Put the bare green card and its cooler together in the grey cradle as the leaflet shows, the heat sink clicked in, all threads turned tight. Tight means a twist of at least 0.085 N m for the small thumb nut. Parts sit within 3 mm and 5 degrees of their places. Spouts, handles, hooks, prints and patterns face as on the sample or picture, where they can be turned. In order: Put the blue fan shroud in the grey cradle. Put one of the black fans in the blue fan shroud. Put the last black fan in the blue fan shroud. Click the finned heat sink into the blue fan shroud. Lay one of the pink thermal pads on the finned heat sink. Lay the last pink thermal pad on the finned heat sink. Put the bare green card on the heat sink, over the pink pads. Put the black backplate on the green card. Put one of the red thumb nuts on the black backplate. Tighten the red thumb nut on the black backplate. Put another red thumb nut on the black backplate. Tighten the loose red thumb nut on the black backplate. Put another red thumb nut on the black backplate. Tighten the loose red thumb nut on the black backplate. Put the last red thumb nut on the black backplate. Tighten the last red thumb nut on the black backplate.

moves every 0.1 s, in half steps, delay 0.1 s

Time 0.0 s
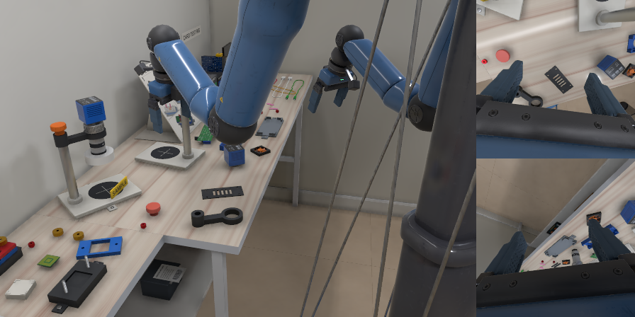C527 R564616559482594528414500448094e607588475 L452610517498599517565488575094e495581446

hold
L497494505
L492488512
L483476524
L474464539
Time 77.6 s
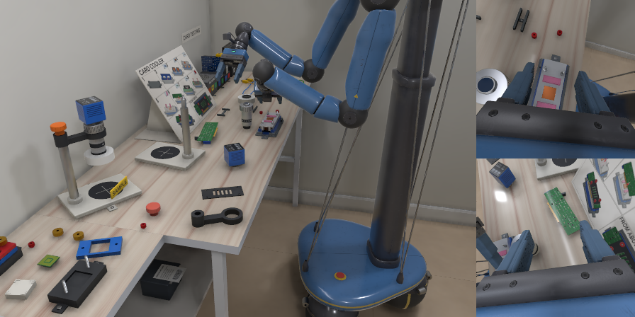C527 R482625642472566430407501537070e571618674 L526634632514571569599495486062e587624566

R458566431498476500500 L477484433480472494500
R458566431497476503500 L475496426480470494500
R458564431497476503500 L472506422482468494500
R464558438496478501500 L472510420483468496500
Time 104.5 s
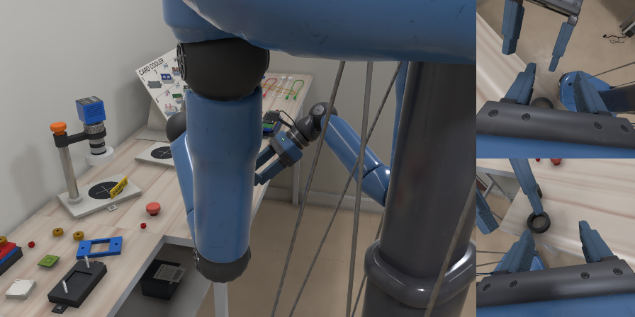C527 R507639495424563485480500598068e586624435 L505632482567568529539500408058e489624395

L470502496506496507500
L449506493508494510500
L432508489512492516500
L415508486517490521500
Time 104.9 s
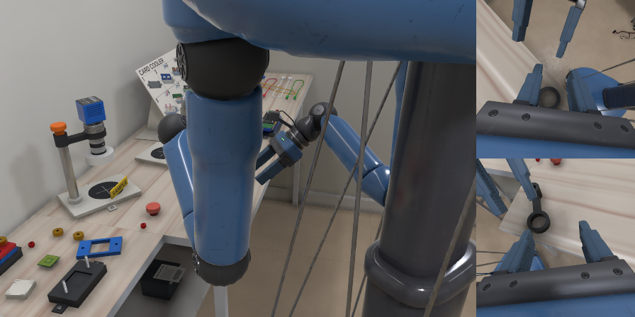C527 R507639495424563485480500598068e586624435 L495634480560572536543509410025e489624392

L402508485520488524500
L396508484518488525500
R498500498500500500460 L394508485518488525500
R489502496501500496460 L396510484513488524500
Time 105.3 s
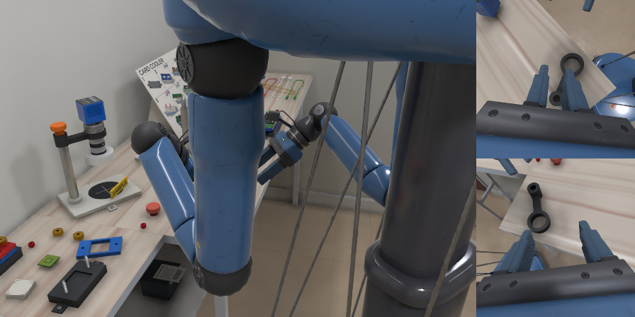C527 R507639494424563485480500598068e586624435 L472635477543574551547530417024e490624387

R476506493504498491460 L396512484506490525500
R456510485507496486466 L394512483498492527500
R436514479508496480500 L394514483492492526500
R421516475511496475500 L393514481489492525500
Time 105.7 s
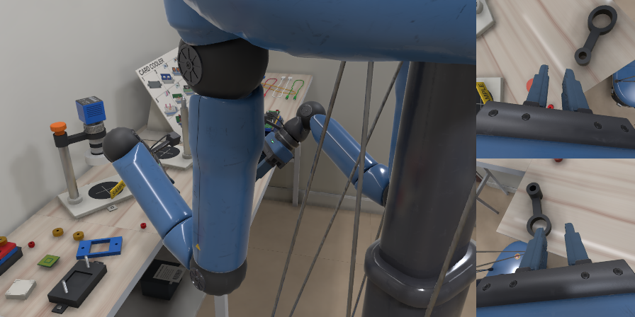C527 R497641491432572486478498597024e585624440 L449638473524581554546539420024e486624390

R412518472512494471500 L393514481487494525500
R409518469511492469500 L393514481485494524500
R407518469510492469500 L395514480485494524500
R407516469510492469500 L397514478484496520500
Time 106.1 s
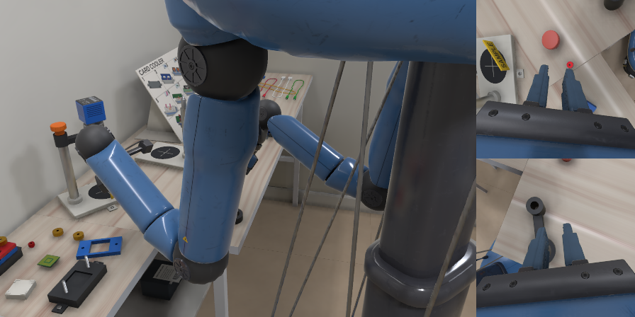C527 R477646485451587490472495596024e569623452 L425641468507589546542539418024e478622395

R409516469511492469500 L398516475481496515500
R409516469510492469500 L400518475477496507500
R409516469508492470500 L402520475476498503500
R409516469508492470500 L404522474476500501500
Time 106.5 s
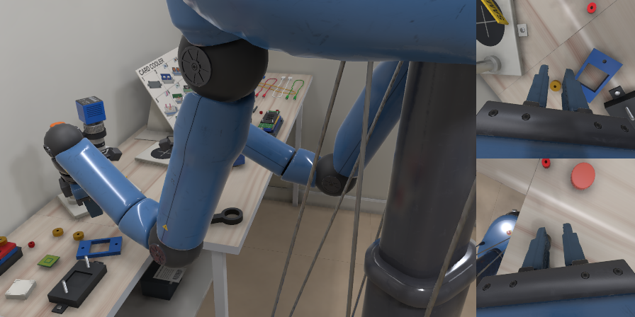C527 R456650478474596494465496594024e544616457 L403646462500595531542528414024e465618402

R411514471508490470500 L406522472474500502500
R421512475508492474500 L406520472474498502500
R434510478505494478500 L406518474476498501500
R453506484503496485500 L415516476478500501500
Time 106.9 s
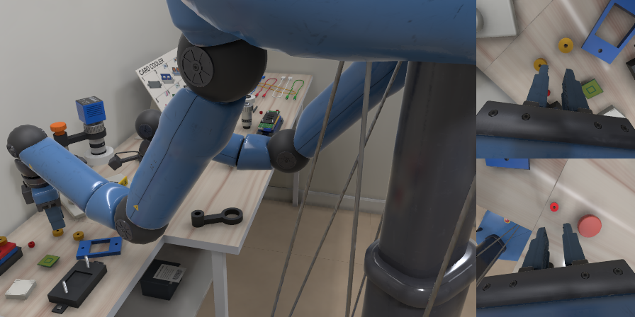C527 R438653472495600499459499591024e519599457 L382651456500599512542510410024e449608409

R471504490502496489500 L430514481482500500500
L452510486486498501500
R498500498 L470504492490498502500
L487500497
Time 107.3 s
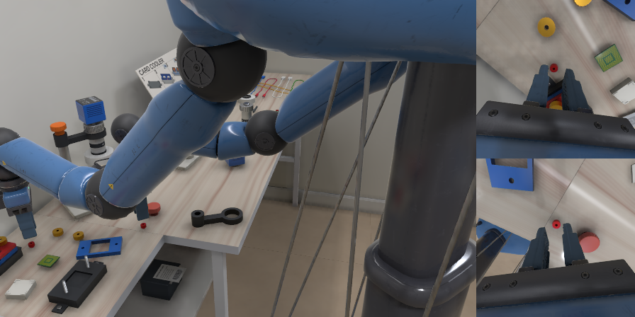C527 R434653470500600500457500590024e513592456 L369653453501600500543499410024e439600413

hold
hold
L500500500
hold
R500506502
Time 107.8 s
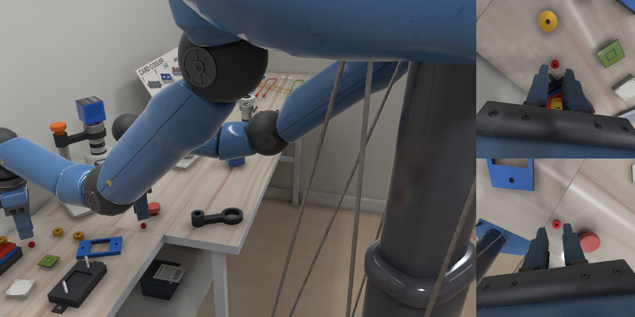C527 R434653470500600500457500590024e513592456 L369653453500600500543500410024e439600413

R502514502
R502524500
R500530500
R500530500
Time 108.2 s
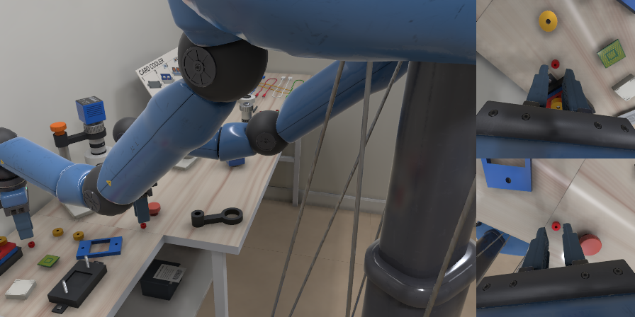C527 R435658470500600499457501590024e513592457 L369653453500600500543500410024e439600413

R500526500
R500518500
R500508500
hold
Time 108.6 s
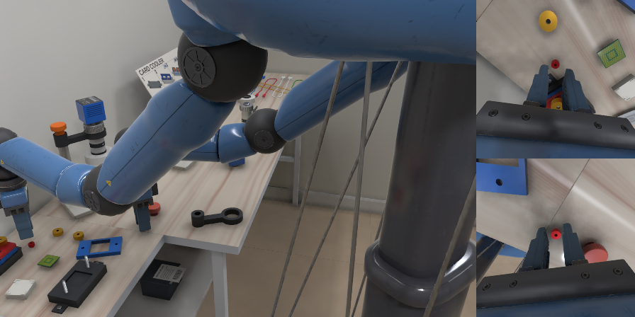C527 R434662471500600500457500590024e512591457 L369653453500600500543500410024e439600413

hold
R502500500500500500476
hold
R500500500
hold
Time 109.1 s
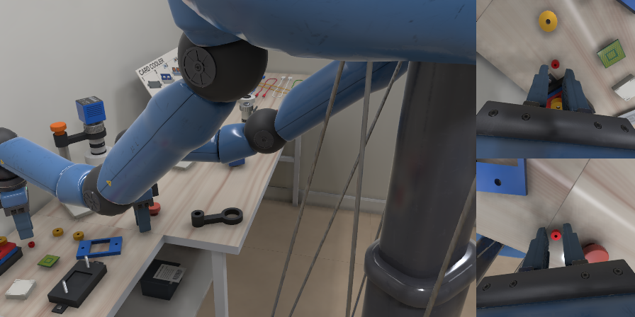C527 R435663471500600500457500590017e512591457 L369653453500600500543500410024e439600413

hold
hold
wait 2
R500494500 L502506502
R500488500 L502516502
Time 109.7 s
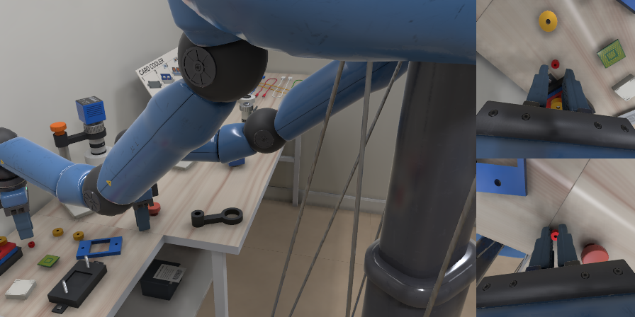C527 R434662471500600500457500590012e512591457 L369654453500600500543500410024e439600413

R502478500 L502524502
R502470500 L500530502
R508466498 L500530502
R518466496 L502526502
